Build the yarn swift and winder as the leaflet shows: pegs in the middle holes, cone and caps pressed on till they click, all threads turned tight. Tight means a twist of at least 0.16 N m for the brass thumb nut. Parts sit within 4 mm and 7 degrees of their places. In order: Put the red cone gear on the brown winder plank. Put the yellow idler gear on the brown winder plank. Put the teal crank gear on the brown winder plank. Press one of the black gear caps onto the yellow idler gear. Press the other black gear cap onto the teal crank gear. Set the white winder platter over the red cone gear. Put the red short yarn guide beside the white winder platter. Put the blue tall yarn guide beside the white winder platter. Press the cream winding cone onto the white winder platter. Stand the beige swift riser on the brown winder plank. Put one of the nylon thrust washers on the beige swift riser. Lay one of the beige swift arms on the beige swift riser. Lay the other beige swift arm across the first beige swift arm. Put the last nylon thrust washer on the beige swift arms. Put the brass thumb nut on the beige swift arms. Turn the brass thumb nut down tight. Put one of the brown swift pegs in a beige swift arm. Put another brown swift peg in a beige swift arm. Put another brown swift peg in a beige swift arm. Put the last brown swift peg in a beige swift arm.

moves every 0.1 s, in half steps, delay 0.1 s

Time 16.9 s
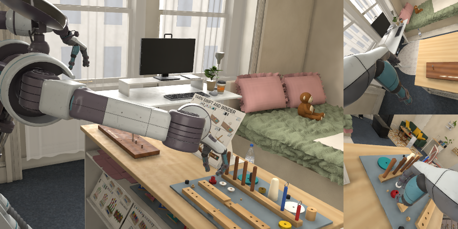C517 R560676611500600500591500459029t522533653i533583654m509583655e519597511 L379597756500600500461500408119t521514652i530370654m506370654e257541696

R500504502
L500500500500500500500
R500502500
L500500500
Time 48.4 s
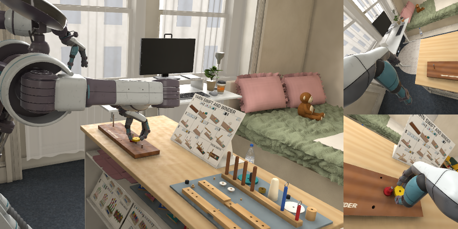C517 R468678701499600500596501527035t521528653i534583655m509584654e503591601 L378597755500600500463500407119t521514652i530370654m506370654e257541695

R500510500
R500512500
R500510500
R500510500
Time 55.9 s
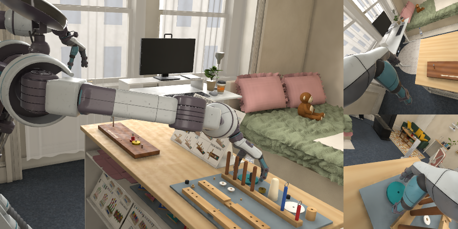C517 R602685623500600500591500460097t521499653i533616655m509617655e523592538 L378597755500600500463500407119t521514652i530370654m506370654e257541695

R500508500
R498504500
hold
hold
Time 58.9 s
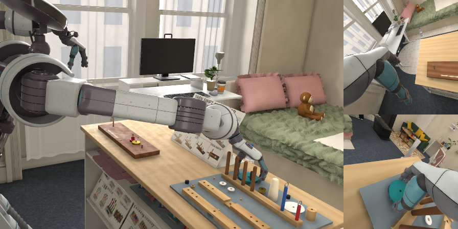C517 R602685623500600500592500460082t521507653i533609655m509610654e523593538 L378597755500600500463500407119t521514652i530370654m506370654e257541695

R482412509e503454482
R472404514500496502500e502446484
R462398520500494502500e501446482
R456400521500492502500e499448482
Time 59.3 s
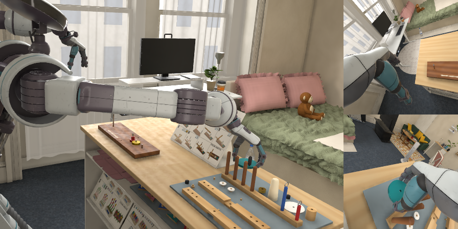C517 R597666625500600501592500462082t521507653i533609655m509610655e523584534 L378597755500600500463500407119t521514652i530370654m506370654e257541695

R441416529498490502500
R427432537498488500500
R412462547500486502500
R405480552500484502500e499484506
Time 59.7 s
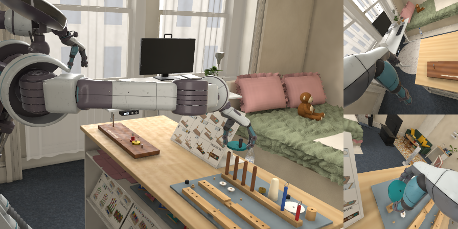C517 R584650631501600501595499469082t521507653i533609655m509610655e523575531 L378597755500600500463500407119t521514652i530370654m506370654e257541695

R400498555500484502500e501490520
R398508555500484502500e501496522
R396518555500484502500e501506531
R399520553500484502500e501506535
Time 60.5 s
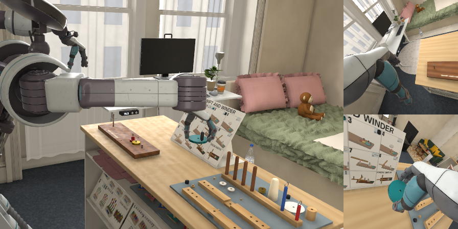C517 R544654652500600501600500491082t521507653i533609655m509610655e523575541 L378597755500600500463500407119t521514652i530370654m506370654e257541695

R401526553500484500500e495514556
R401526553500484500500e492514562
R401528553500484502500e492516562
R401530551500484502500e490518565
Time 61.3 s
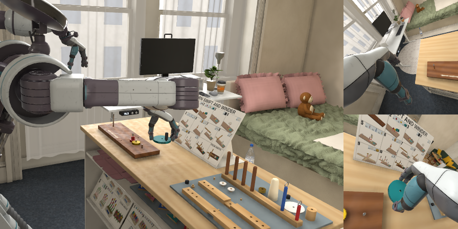C517 R499666675500600500599500516082t521507653i533609655m509610655e519582567 L378597755500600500463500407119t521514652i530370654m506370654e257541695

R414522543500486500500e478518563
R427520539502488500500e477516557
R443516530502490502500
R456514521500492502500
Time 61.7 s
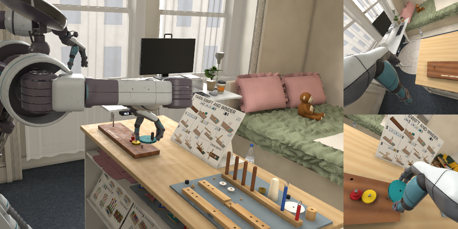C517 R482671684500600500597500525082t521507653i533609655m509610655e514585581 L378597755500600500463500407119t521514652i530370654m506370654e257541695

R474512514
R485516508
R493518503502498500500
R498516502
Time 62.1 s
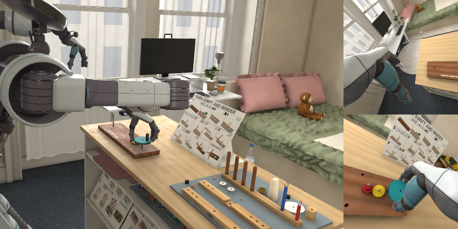C517 R476674687499600500596501528082t521507653i533609655m509610655e512588586 L378597755500600500463500407119t521514652i530370654m506370654e257541695

R500510500500500500500i501497500m499496500
R500504500
hold
hold
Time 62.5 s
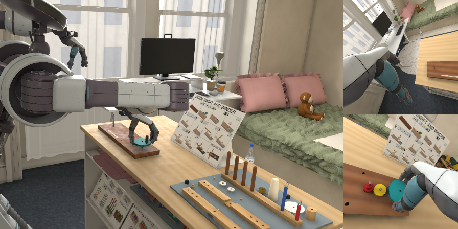C517 R476676687499600500596501528082t521507653i534609655m508610655e512590586 L378597755500600500463500407119t521514652i530370654m506370654e257541695

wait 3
R500502500
R502506502
R502508502
R500508500
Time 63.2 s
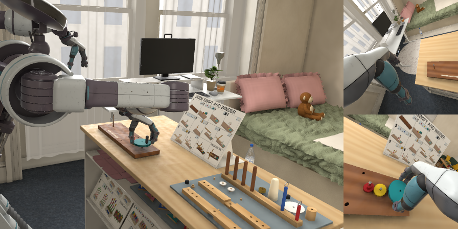C517 R476677687499600500596501528082t521507653i534609655m508610655e512591586 L378597755500600500463500407119t521514652i530370654m506370654e257541695

R500508500
R500508500e497498504
R500510500
R500510500
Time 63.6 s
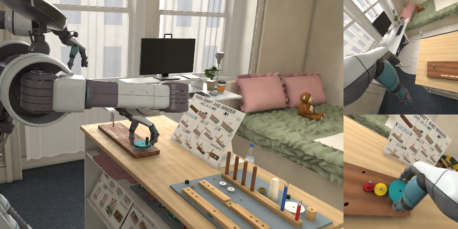C517 R476678687499600500596501528082t521507653i534609655m508610655e511591587 L378597755500600500463500407119t521514652i530370654m506370654e257541695

R500512498
R500510500
R500510500
R500510500
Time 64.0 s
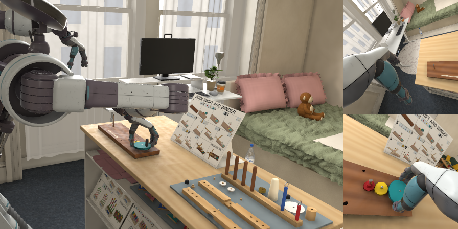C517 R476681687499600500596501528082t521507653i534609655m508610655e511592587 L378597755500600500463500407119t521514652i530370654m506370654e257541695

R500510500
R500510500
R500508500
R500500500
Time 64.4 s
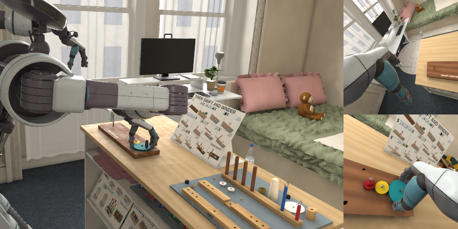C517 R476683687499600500596500528082t521507653i534608655m508610655e511594587 L378597755500600500463500407119t521514652i530370654m506370654e257541695

Rt499507500i499498500m501497499
hold
hold
hold
hold
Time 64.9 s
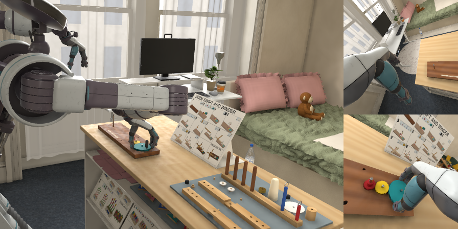C517 R476683687499600500596501528082t521507653i534609655m509610654e511594587 L378597755500600500463500407119t521514652i530370654m506370654e257541695

Rt500505500m500497500
Rt500502500i500499500m500499500
Rt500499500i500501500m500501500
hold
Rt500499500i500501500m500501500
Rt500499500i500501500m500501500
Rt500498500i500503500m500503500
Rt500497500i500503500m500503500
Rm500502500
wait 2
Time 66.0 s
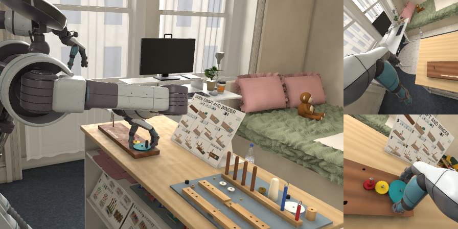C517 R476683687499600500596501528091t521502653i534613655m509614654e511594587 L378597755500600500463500407119t521514652i530370654m506370654e257541695

Rt501500500
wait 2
R500492500t500498500i499503500m500502500
R500484498t500497500
R505474491
R514470478t500503500i500498500m500497500
R529476456500498500500t500508500i500495500m500494500e522474451
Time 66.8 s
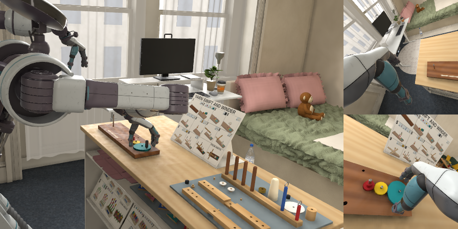C517 R477680687499600500596501528095t521500653i533615655m509616654e512593586 L378597755500600500463500407119t521514652i530370654m506370654e257541695

R544486436498496500500t500511500i500491500m500491500e530476428
R555494420498494500500t500511500i500490500m500490500e533480408
R558500412500494500500t500511500i500489500m500489500e532486396
R561500410500494500500t500511500i500489500m500489500e527486391
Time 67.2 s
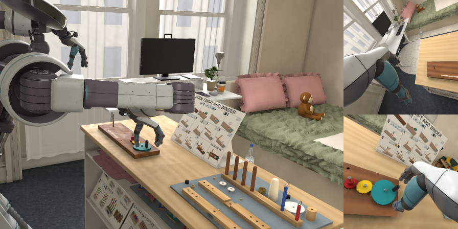C517 R485676674500600500595500531076t521510653i533607655m509607654e517588572 L378598755500600500463500407119t521514652i530370654m506370654e257541695

R559502410500494502500t500510500i500489500m500489500e522486388
R560500412t500509500i500489500m500489500e516484387
R559502410500496500500t500509500i500489500m500489500e510486386
R559502410498494500500t500509500i500493500m500490500e503488387
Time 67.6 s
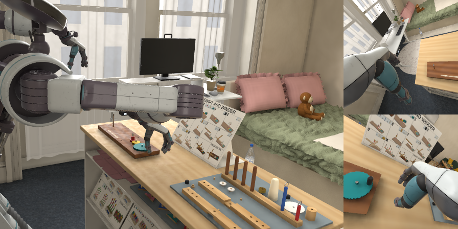C517 R498676656500600500594500534049t522523653i533593655m509592654e522585548 L378597755500600500463500407119t521514652i530370654m506370654e257541695

R561502410498494500500t500508500i500495500m500496500e500484385
R561502410500494500500t500502500i500496500m500497500e492488383
R560500412500496500500t500503500e486492382
R561500410500496502500e479490385
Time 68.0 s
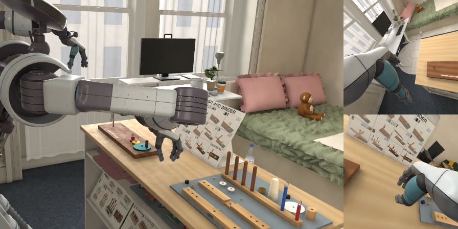C517 R511677637500600500592500539032t522532653i533584655m509584654e523582524 L378598755500600500463500407119t521514652i530370654m506370654e257541695

R559502410500494502500t499500500e475490389
R558502412500494500500t500501500i500499500e470492392
R558502416500496500500e467494402
R547508430500496500500t500501500e470500420
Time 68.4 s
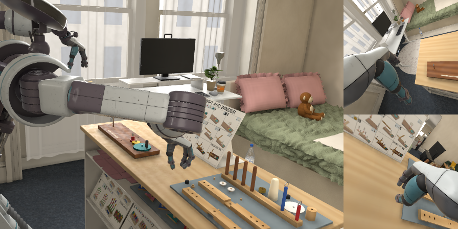C517 R523677618500600500591500542029t521533653i533582655m509583654e518580500 L378597755500600500463500407119t521514652i530370654m506370654e257541695

R535514447e477504442
R521518469e488506472
R512514488i500501500
R502510498
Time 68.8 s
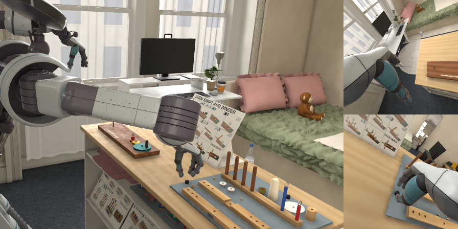C517 R531679607499600500590500544028t521533653i533582655m509583654e513581487 L378597755500600500463500407119t521514652i530370654m506370654e257541695

hold
hold
hold
R500504500
R500510500
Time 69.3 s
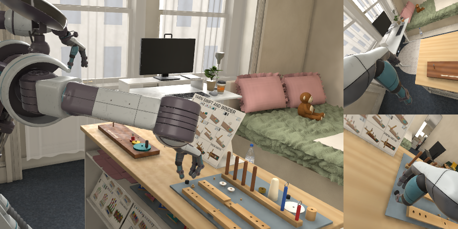C517 R531681606500600500590500544029t521533653i533583655m509583654e513581487 L378597755500600500463500407119t521514652i530370654m506370654e257541695

R498518500
R498524502
R498526500
R500522500500498500500
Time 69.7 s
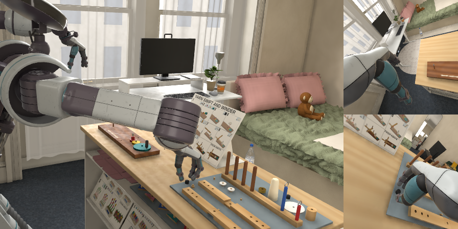C517 R531684606499600500590500544029t521533653i533583655m509583654e513583488 L378597755500600500463500407119t521514652i530370654m506370654e257541695

R500514500
R500506500
hold
Rt500504500i500496500m500497500
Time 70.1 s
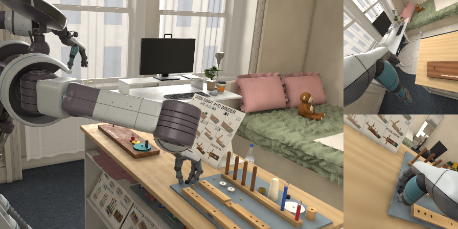C517 R531687606499600500589501545028t521534653i533583655m509583654e513584489 L378597755500600500463500407119t521514652i530370654m506370654e257541695

Rt500505500i500494500m500496500
Rm500496500
Rt500506500i500494500m500496501
Rt500507500i500494500m500496501
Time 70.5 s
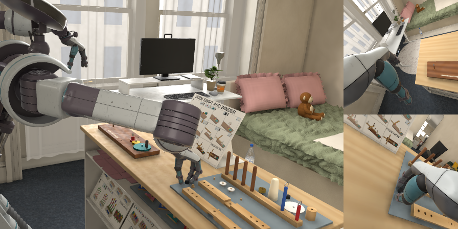C517 R531687606499600500589501545022t521535654i533577655m509579654e513584488 L377597755500600500463500407119t521514652i530370654m506370654e257541695

Rt500507499i500494500m500495500
Rt500509499i500494500m500494500
Rt500509499i500494500m500494500
Ri500494499m500494499
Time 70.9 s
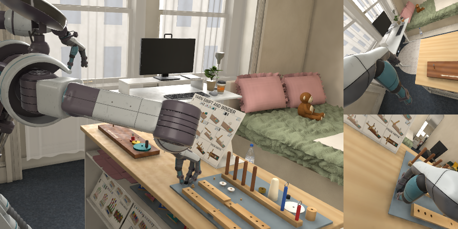C517 R531687606499600500589501545011t521539654i533570655m509573655e513584488 L377597755500600500463500407119t521514652i530370654m506370654e257541695

Rt501505498i500498499m500499499
Rt501509497i500498499m500498498
Rt501513496i499497498m500496497
hold
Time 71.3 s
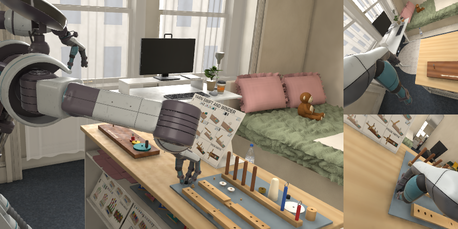C517 R531687606499600500589501545008t521541654i534567655m509572655e513584488 L378597755500600500463500407119t521514652i530370654m506370654e257541695

Rt501512497i499496499m499495498
hold
Ri499496499
hold
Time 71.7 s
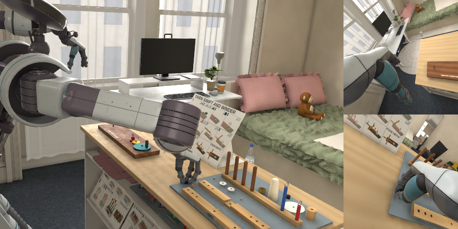C517 R531687606499600500589501545007t521542654i534567655m508571654e513584488 L378597755500600500463500407119t521514652i530370654m506370654e257541695

R502498500
R502490502
R494480513
R481470529e510484524
R466466551e520480552
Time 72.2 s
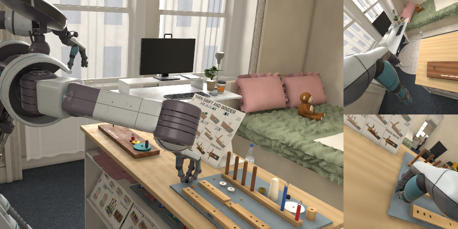C517 R531685607499600500590500544007t521542653i534567655m508572655e514584489 L378597755500600500463500407119t521514652i530370654m506370654e257541695

R452468573e527486573
R442472588e530496594
R438474596e530496606
R438476598e527494614
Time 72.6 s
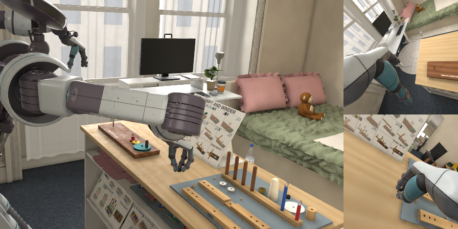C517 R521678621499600500590500544007t521542653i534567655m508572655e518581503 L378597755500600500463500407119t521514652i530370654m506370654e257541695

R437474595e521494615
R437472595e514494616
R437476593e508496617
R438476596e502496618
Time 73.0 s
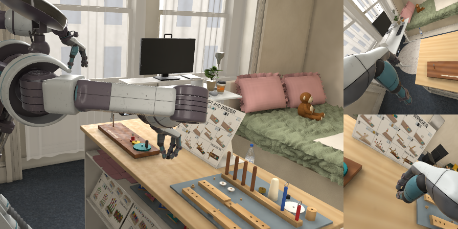C517 R508673641499600500590501544007t521542653i534567655m508572655e523580526 L378597755500600500463500407119t521514652i530370654m506370654e257541695

R438474596e496494617
R437474595e490494618
R437474595e486496613
R437476595e480496612
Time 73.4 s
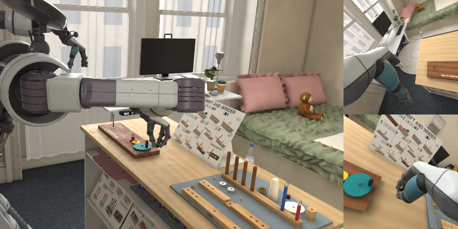C517 R495668661499600500590501544007t521542653i534567655m508572655e522579551 L378597755500600500463500407119t521514652i530370654m506370654e257541696

R437482595e474500611
R439492594e469506608
R441510590e466516602
R447524583e463524593
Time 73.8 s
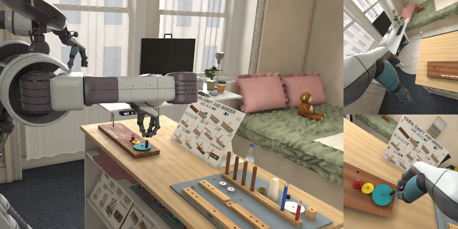C517 R481664681499600499590501544007t521542653i534567655m508572655e517579575 L378597755500600500463500407119t521514652i530370654m506370654e257541695

R452530572e463526581
R461532557e470526562
R471526542e474522549
R482524527
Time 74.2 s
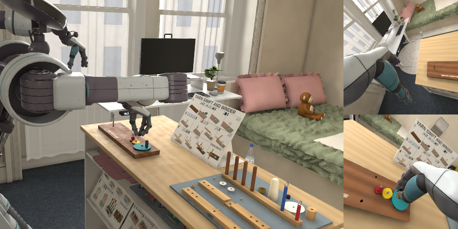C517 R471669697499600499590501544007t521542653i534567655m508572655e509583592 L378597756500600500463500407119t521514652i530370654m506370654e257541696

R489520517
R495520509
R497518504
R498516500
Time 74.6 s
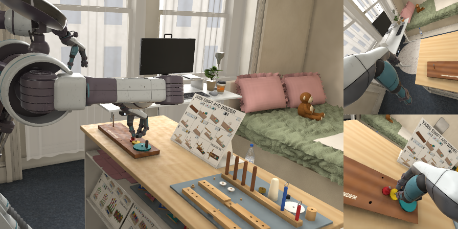C517 R468674701499600500590501544007t521542653i534567655m508572655e506587597 L378597755500600500463500407119t521514652i530370654m506370654e257541695

hold
R500502500t500510497i499495498m500494498
hold
hold
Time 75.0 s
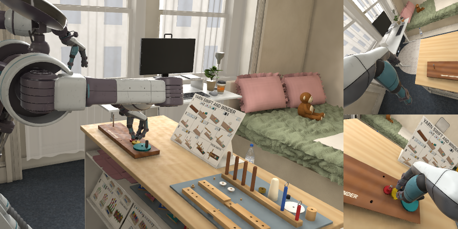C517 R468676701499600500590501545007t521542653i534567655m508572655e506589597 L378597755500600500463500407119t521514652i530370654m506370654e257541695

hold
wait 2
R500502502
R499504504
R499506504
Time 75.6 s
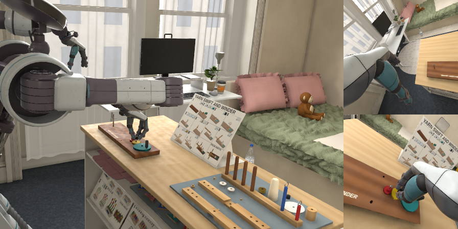C517 R468676701499600500590501545007t521542653i534567654m509572655e506589597 L378597755500600500463500407119t521514652i530370654m506370654e257541695

R500508502
R500508502
R500508500
R500510500
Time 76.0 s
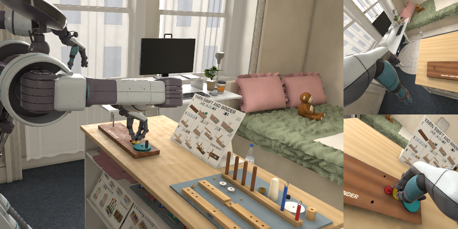C517 R468678702499600500590501545007t520542653i534567654m509572655e506590598 L378597755500600500463500407119t521514652i530370654m506370654e257541695

R500512500
R500498500
hold
hold
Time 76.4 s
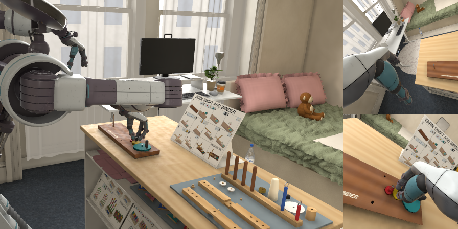C517 R468678702499600500590501545006t520542653i534567654m509572655e506590598 L378597755500600500463500407119t521514652i530370654m506370654e257541695

R500502500
hold
hold
R500500500
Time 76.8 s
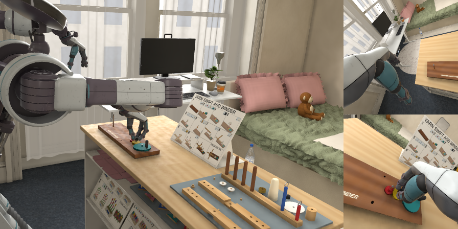C517 R468678702499600500590501545007t520542653i534567654m509572655e506590598 L378597755500600500463500407119t521514652i530370654m506370654e257541695

R500498500
R498496500
R496496499
hold
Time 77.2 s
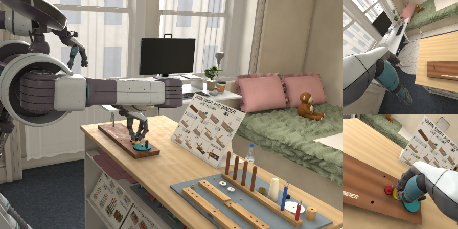C517 R467677702499600500590501545007t520542653i534567654m509572655e506590598 L378597755500600500463500407119t521514652i530370654m506370654e257541695

R498504500i499497499m500493497
R500508500
R500510500
R500510500
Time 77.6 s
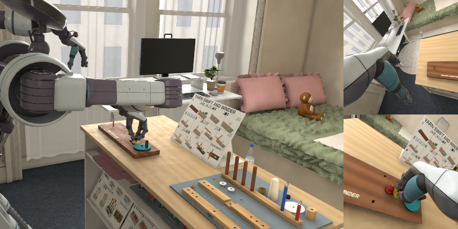C517 R467678702499600500590501545007t520542653i534567654m509572655e506590598 L378597755500600500463500407119t521514652i530370654m506370654e257541695

R500512500
R500510500
R500510500
hold
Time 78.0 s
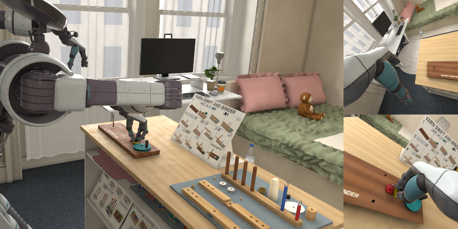C517 R467680702499600500590501545007t520542653i534567654m509572655e505592598 L378597755500600500463500407119t521514652i530370654m506370654e257541695

R500506502
R500500502
hold
hold
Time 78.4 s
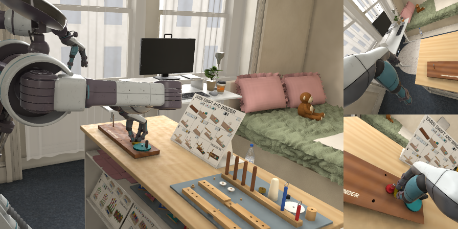C517 R467680702499600500590501544007t520542653i534567654m509572655e505592598 L378597755500600500463500407119t521514652i530370654m506370654e257541695

hold
hold
hold
R500504500t503516495i499494497m499490495
R500506502t504523492i498490496m499487493
